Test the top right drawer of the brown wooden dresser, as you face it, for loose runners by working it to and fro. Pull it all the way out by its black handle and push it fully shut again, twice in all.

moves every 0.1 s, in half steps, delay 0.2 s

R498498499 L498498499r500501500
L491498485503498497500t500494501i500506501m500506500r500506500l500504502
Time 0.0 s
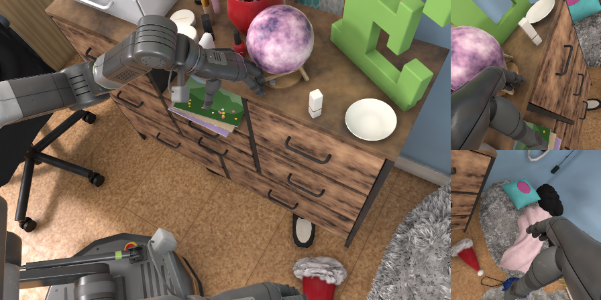C562 R489659260500600500598500522096t515488623i521606624m504606625r487607622l472604602e460608175 L479669365500600500403500477096t515512623i521394624m504394625r487393622l472395602e393665379

L478498464505496491500t500489501i500511501m500512500r500512500l500509505
L468502438510492485500t500489501i500512501m500512500r500512500
L463508416514486480500t500488500i500512500m500512500r500512500l500506503
L469516405516484474500t500488500i500511500m500512500r500512500l501508503
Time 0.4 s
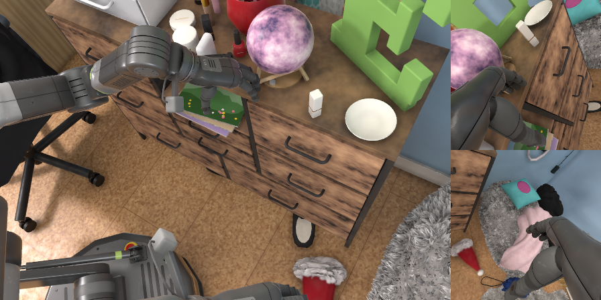C562 R489659260500600500598500522096t515488623i521606624m504606625r487607622l472604602e460608175 L475669358506600504404507474082t515502624i521405626m504405625r487404622l472403606e390668377

L482524405515482471500t500488500i500511500m500512500r500512500l501511502
L499532412517482470500t500488500i500511500m500511500r500511500l500511501
L515536424518482471500t500489500i500505500m500502500r500505500l500507500
L529540436520482470500t500501500m500502500l500501500
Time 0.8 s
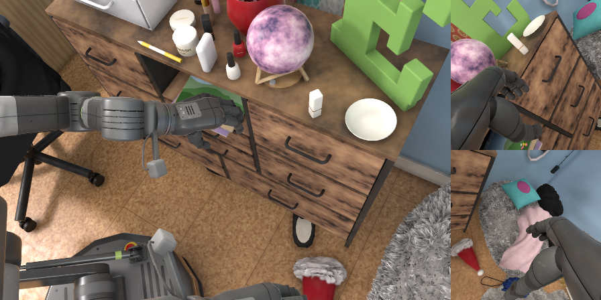C562 R489659260500600500598500522096t515488623i521606624m504606625r487607622l472604602e460608175 L472674340524596517411529464053t515488624i521420626m504419625r488419622l473416609e387677366

L540542447520482470500t500499500i500501500m500503500r500502500l500503500e507524444
L550546458518482468500t501488498i500509499m500505499e513518449
L556548468518482468500t500498500i500502500m500502500e517512450
L559550478518482468500e523508449
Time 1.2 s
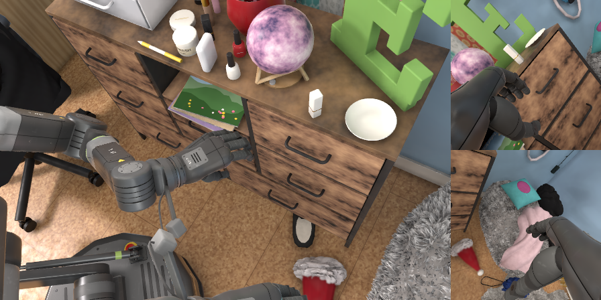C562 R489659260500600500598500522096t515488623i521606624m504606625r487607622l472604602e460608175 L481683329541585533425552459043t515481624i521424625m504423625r488423622l473420609e388683354

L558548485518482468500e529502451
L556546494520482470500e535500454
L553542502520482470500e539494455
L542538508515484471500
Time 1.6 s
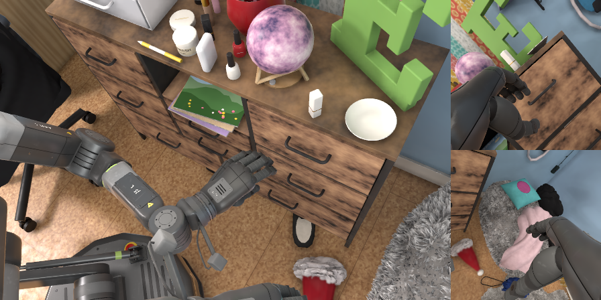C562 R489659260500600500598500522096t515488623i521606624m504606625r487607622l472604602e460608175 L494692326552569550444572459044t515483624i521424626m504423625r488423622l473420609e394684343

L531530512512486476500
L518522512509490482500
L511514512509492486500
L505508509505494491500
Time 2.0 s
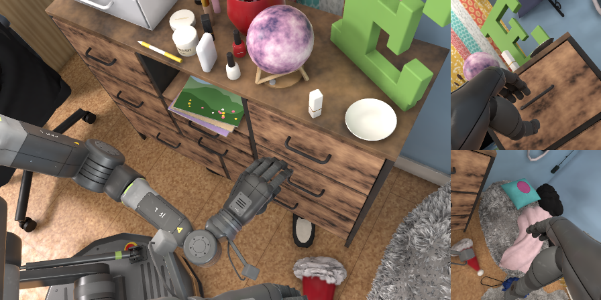C562 R489659260500600500598500522096t515488623i521606624m504606625r487607622l472604602e460608175 L501699328558554562462584462045t515483625i521424626m504423625r488423622l473420609e401682336

hold
hold
hold
hold
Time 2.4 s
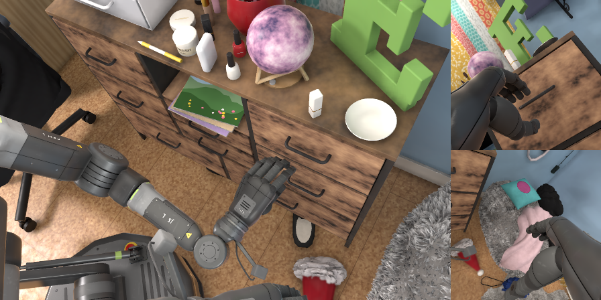C562 R489659260500600500598500522096t515488623i521606624m504606625r487607622l472604602e460608175 L502700329558550564467587463045t515483625i521424626m504423625r488423622l473420609e402681334

hold
L496496502
hold
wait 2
L514494514t500497500i500504500m500503500r500503500l500504500
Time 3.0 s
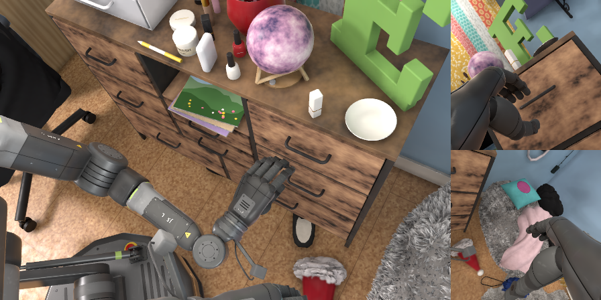C562 R489659260500600500598500522096t515488623i521606624m504606625r487607622l472604602e460608175 L502700329558550564466586463045t515483625i521424626m504423625r488423622l473420609e402681334

L533488526500502500500t500496500i500506500m500505500r500505500l500506500
L545488536t500495500i500506500m500505500r500505500l500506500
L545492539t500496500i500506500m500505500r500505500l500506500
L541500538t500496500i500506500m500505500r500505500l500505500
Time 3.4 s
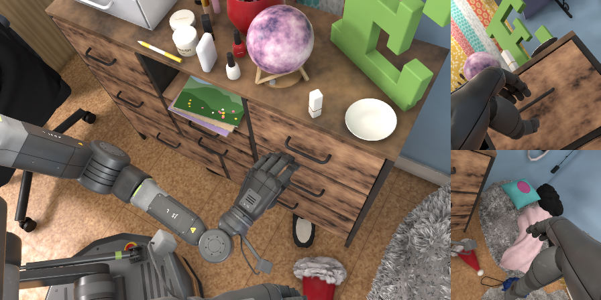C562 R489659260500600500598500522096t515488623i521606624m504606625r487607622l472604602e460608175 L508698333558550564466587463036t515479625i521429626m504428625r488428622l473426609e405679335

L534504535t500495500i500506500m500505500r500505500l500505500
L523506526t500495500i500506500m500505500r500505500l500505500
L513506519t500495500i500506500m500505500r500505500l500505500
L507504511t500495500i500506500m500505500r500505500l500505500
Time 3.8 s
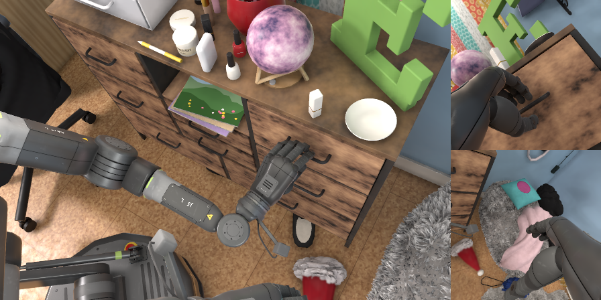C562 R489659260500600500598500522096t515488623i521606624m504606625r487607622l472604602e460608175 L515699340558550564466587463024t515474625i521437626m504434625r488434622l472432609e410676336

L505500507t500495500i500506500m500505500r500505500l500505500
L500500503t500495500i500506500m500505500r500505500l500505500
Lt500495500i500507500m500505500r500505500l500505500
L499500502t500495500i500503500m500505500r500505500l500505500
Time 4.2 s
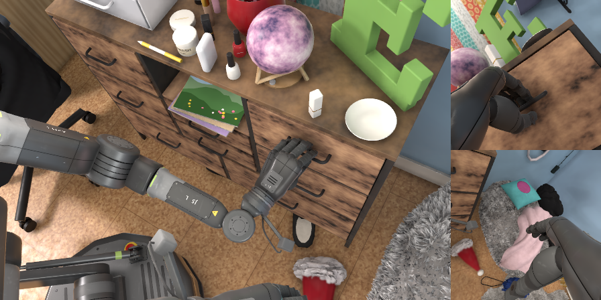C562 R489659260500600500598500522096t515488623i521606624m504606625r487607622l472604602e460608175 L517700342558550564466587463012t515468625i521443626m504440625r488440622l472439609e411676336

Lt500494500i500502499m500505500r500505500l500505500
Lt500494500i500502498m500506500r500505500l500505500
Lt500494500i500501499r500504500
Lt500493498i499510497m500502499r500506500l500505500
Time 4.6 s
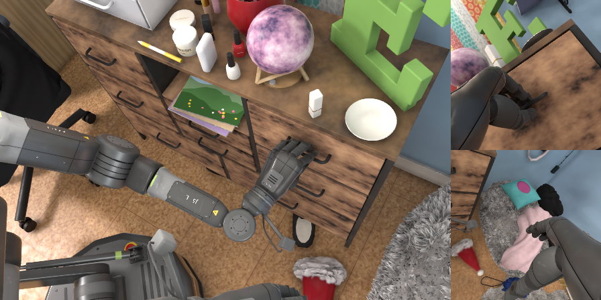C562 R489659260500600500598500522096t515488623i521606624m504606625r487607622l472604602e460608175 L517700342559550564466587463001t515462625i521445627m504446626r488446622l472445609e412675336

Lt502477490i498520493m500504497r500505500l500505500
Lt505464479i497527487m501508494
Lt505461476i497529486m501508495l502503499
Li496529485m500507496l503504499
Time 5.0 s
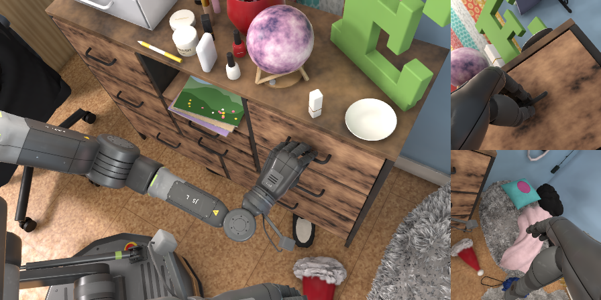C562 R489659260500600500598500522096t515488623i521606624m504606625r487607622l472604602e460608175 L517700342558550564466587463000t516458624i522447626m504452623r487452622l471449610e412675336

L492496488t504465478m500506497l503504498
L482496475
L468496454
L456496431
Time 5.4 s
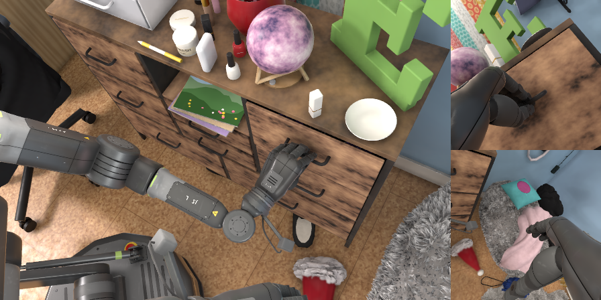C562 R489659260500600500598500522096t515488623i521606624m504606625r487607622l472604602e460608175 L516701340558550564466586463000t516456623i521448626m505454622r488453622l472450609e411676335

L446496415
L441496408e481516466
L439494407e493506474
L441494408e506496479
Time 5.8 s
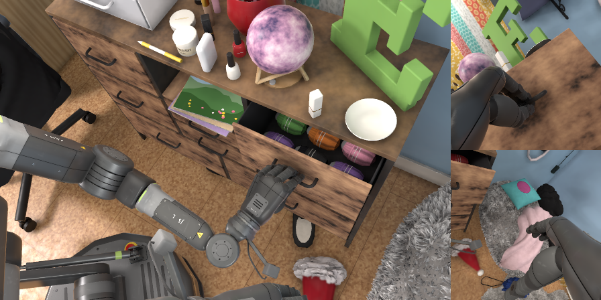C562 R489659260500600500598500522096t515488623i521606624m504606625r487607622l472604602e460608175 L506701324559550563466586463000t516456623i521448626m505454622r488453622l472450609e406680329

L444494416e515492479
L448494422e517490475
L456494436e516490477
L467494452e515490479
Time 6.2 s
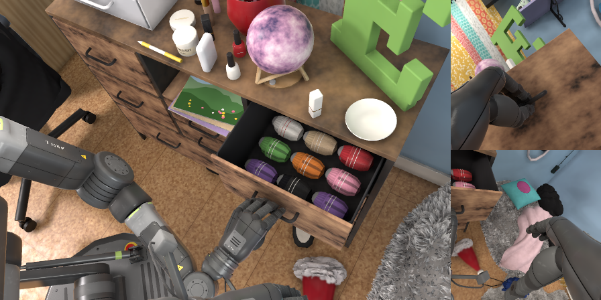C562 R489659260500600500598500522096t515488623i521606624m504606625r487607622l472604602e460608175 L494701306559550563466587463000t516457623i521448626m505454622r488453622l472450609e407679325

L475494467e511492483
L484494479
L489494488500500500500t503465479l503503499
hold
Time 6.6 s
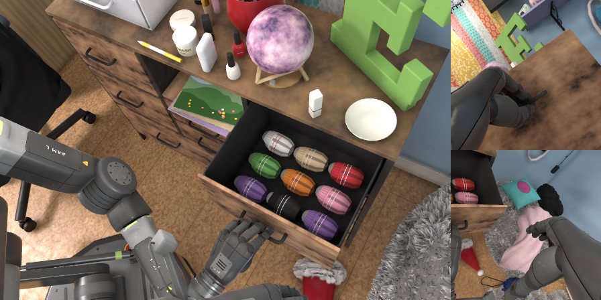C562 R489659260500600500598500522096t515488623i521606624m504606625r487607622l472604602e460608175 L490701300559550564466587463000t517457623i522448626m505454622r488453622l472450609e410677322

hold
R496496499 L491494492500500500500
L501494506
L511494524
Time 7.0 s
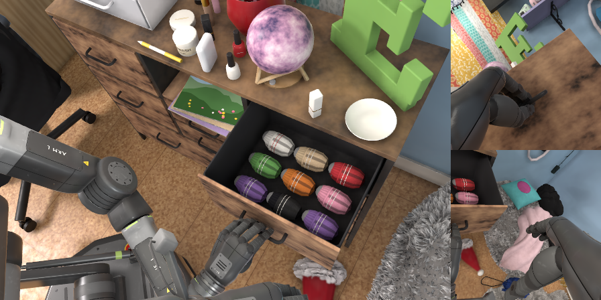C562 R489659260500600500598500522096t515488623i521606624m504606625r487607622l472604602e460608175 L490701300558550564466587463000t517457623i522447626m505454622r488453622l473449610e410677322

L530496555
L550496587e524484553
R499500504 L561498603e526478560
L564498606e522480556
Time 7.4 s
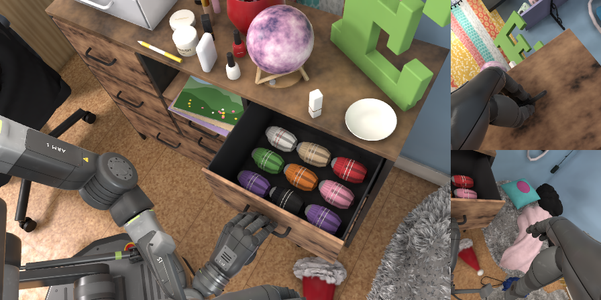C562 R489658260500600500598500522096t515488623i521606624m504606625r487607622l472604602e460608175 L495701308559550564466587463000t516457623i521449626m505455621r488453622l473451609e411676328

L562498604e517480549
L561498603e517478542
R499496502 L556498597e518478535
L549498583
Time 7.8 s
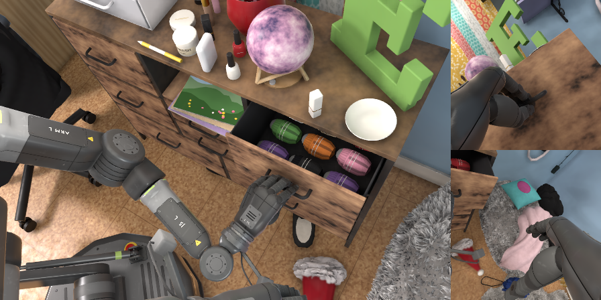C562 R489659260500600500598500522096t515488623i521606624m504606625r487607622l472604602e460608175 L508701328559550564466587464000t516457623i521449626m505455621r488453622l473451609e416672338

L537498566
L527498550
L518498532t503466480i496527486l500503499
L508498519
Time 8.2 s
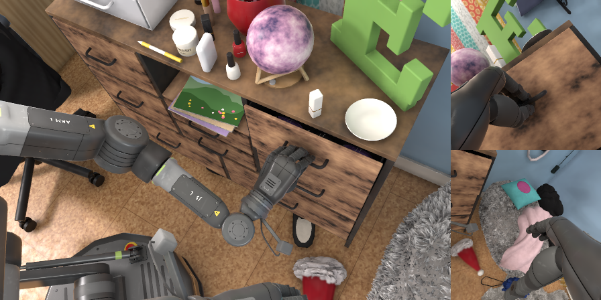C562 R489659260500600500598500522096t515488623i521606624m504606625r487607622l472604602e460608175 L517701342559550564466587464000t516457623i521449626m505455621r488453622l473451609e418669342

L495498496
L482498478t504466480i496525487
L463498444
L444498416
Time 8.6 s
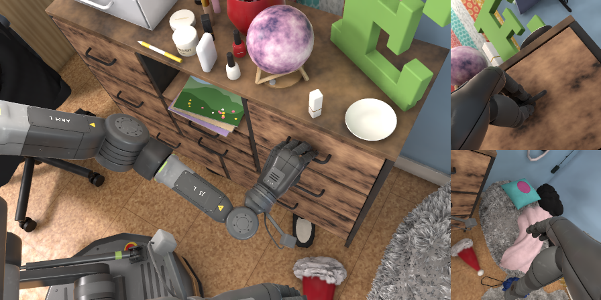C562 R489659260500600500598500522096t515488623i521606624m504606625r487607622l472604602e460608175 L517701342559550564466587463000t516456623i522449626m505455621r488453622l473453609e418669342

L436498402
L435498399e485520462
L434498400e487516456
L436498402e488514452
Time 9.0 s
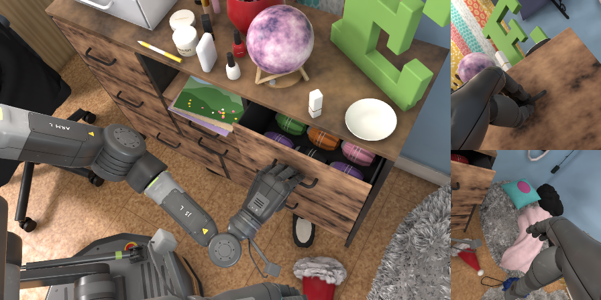C562 R489659260500600500598500522096t515488623i521606624m504606625r487607622l472604602e460608175 L506701325559550564466587463000t516456623i522449626m505455621r488453622l473453609e415673337

R499498502 L439498410e492510452
L448498422e494508457
L458498440
L468498454
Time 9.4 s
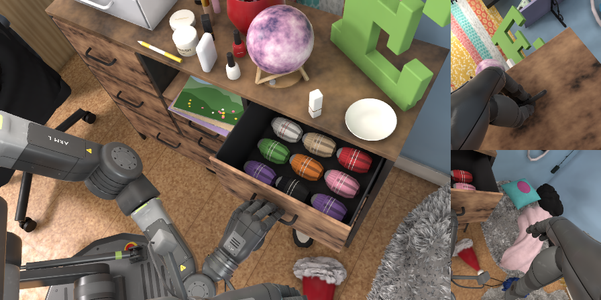C562 R489659260500600500598500522096t515488623i521606624m504606625r487607622l472604602e460608175 L494701306559550564466587463000t516456623i522449626m505455621r488453622l473453609e413675327

L476498470
L485498483
L497498503
L510498523t504467481i496527485
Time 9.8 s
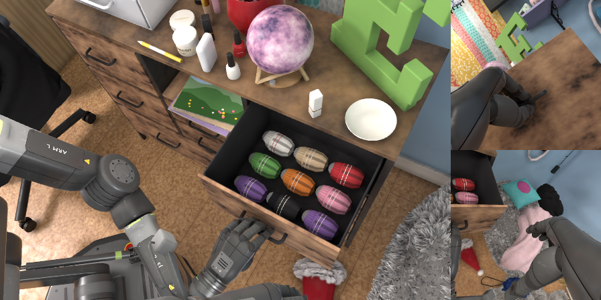C562 R489659260500600500598500522096t515488623i521606624m504606625r487607622l472604602e460608176 L491701300558550564467587463000t516456623i522448626m505455621r488453622l473452609e412676323

L530498555
L550498584i496526486l500502499
L559496599
R499498504 L561496603t505464478i496525487
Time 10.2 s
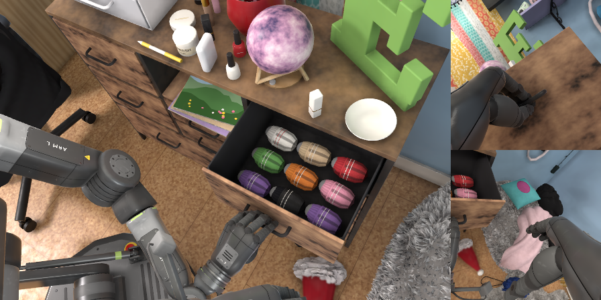C562 R489659260500600500598500522096t515488623i521606624m504606625r487607622l472604602e460608175 L496701309559550564466587463000t516456623i522450626m505455621r488453622l473453608e413675329

R497498500 L562496604
L561496603
L555496594
L549496583e521474528
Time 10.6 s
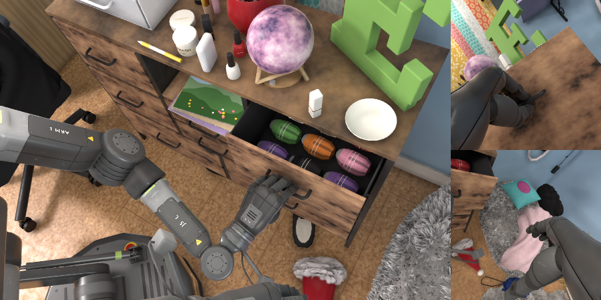C562 R489659260500600500598500522096t515488623i521606624m504606625r487607622l472604602e460608175 L508701328559550564466587463000t516456623i522449626m505455621r488453622l473453608e416672338

L537496566e521476519
L528496548e514484511
L516496531
L509496520
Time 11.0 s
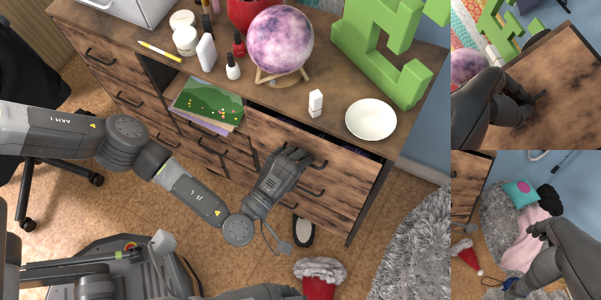C562 R489659260500600500598500522096t515488623i521606624m504606625r487607622l472604602e460608175 L517701342559550564466587463000t516456623i522449626m505455621r488453622l473453608e419668342

R499496502 L504496511
hold
hold
hold
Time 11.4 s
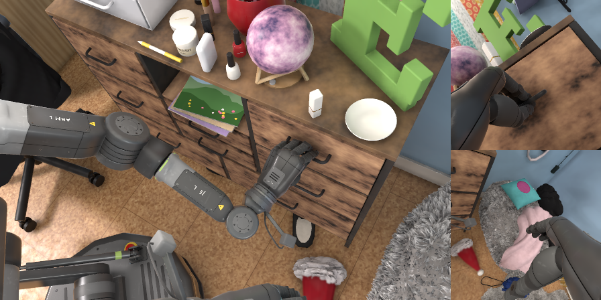C562 R489658260500600500598500522096t515488623i521606624m504606625r487607622l472604602e460608175 L518701344559550564466587463000t515456623i522450626m505455621r488453622l473453608e419668343

Lt504472485i497519491m500502499l500501500
L502496507t501490496i499507498m500501500l500501500
L501494506t500501500i500499500m500499500l500499500
L499494504r500498500l499498500
L496498502t500500499i500496501m500497500r500497500l500497500
L496498499t500500499i500495500m500496500r500496500l500497500
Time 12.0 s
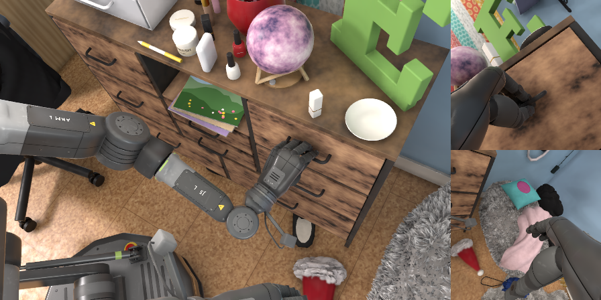C562 R489659260500600500598500522096t515488623i521606624m504606625r487607622l472604602e460608175 L518700344559550564466587463000t516460624i522451625m505455621r488453622l473453608e419667343

L493496497t500503500i501490501m500492502r500495500l499494500
L491494492t500511501i501483499m500487503r499484500l499485501
L485490483t500518501i500474496m500482503r500477500l499482501
L480486471t500520500i499476497m499479502r500477500l500482501
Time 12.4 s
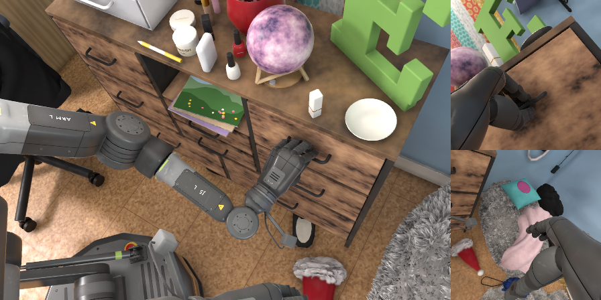C562 R489659260500600500598500522096t515488623i521606624m504606625r487607622l472604602e460608175 L517700343558550564466587463000t515463623i522446626m505449622r488448621l472447608e419668344

L469480452t500519500i499482500m499479502l499482501
L459472436i499492502m499484501r500488500l500484500
L450466421l501489499
L447464416i500500501m500496500e496508479
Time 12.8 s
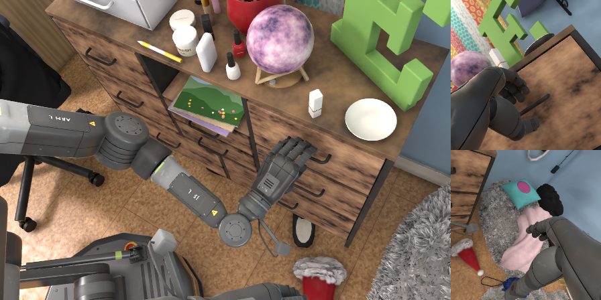C562 R489659260500600500598500522096t515488623i521606624m504606625r487607622l472604602e460608175 L513697336559550564466587463050t515486624i521418624m504423625r487423621l471422610e417670343

L449466420e499506476
L454468429e500506474
L465476448
L478484467
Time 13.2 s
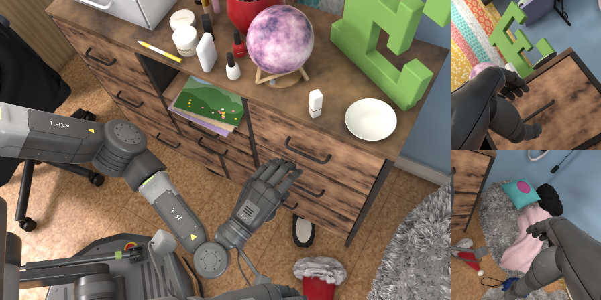C562 R489659260500600500598500522096t515488623i521606624m504606625r487607622l472604602e460608175 L502690319559550564466587463058t515490624i521417625m504417625r487417621l472415609e416671339

L489492486e493508487
hold
hold
hold
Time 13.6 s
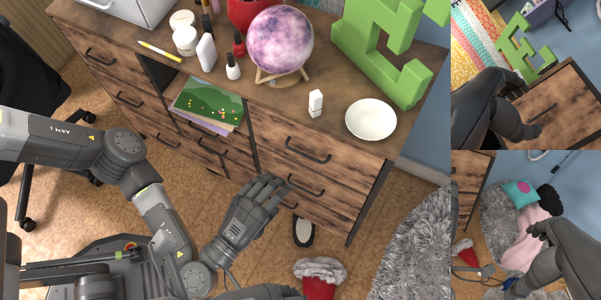C562 R489659260500600500598500522096t515488623i521606624m504606625r487607622l472604602e460608175 L498688313558550564466587463058t515490624i521417625m504417625r487417621l472415609e415673336

hold
hold
hold
hold
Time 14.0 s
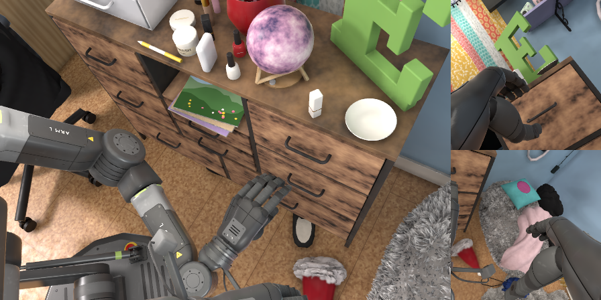C562 R489659260500600500598500522096t515488623i521606624m504606625r487607622l472604602e460608175 L498688313558550564466587463058t515490624i521417625m504417625r487417621l472415609e415673336

hold
hold
hold
hold
